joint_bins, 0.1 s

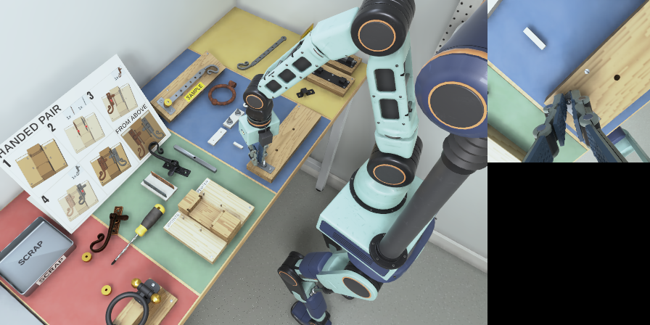R joints -17 15 0 132 0 34 41, 359 101 43, 0 0 -100, -39 -92 0, 10. Torso joints 363. Base. Camera -68 633 1045, 37 -41 -83, -74 -67 -1

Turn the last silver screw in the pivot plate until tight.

132 127 133 129 126 128 107 41 128 128 128 128
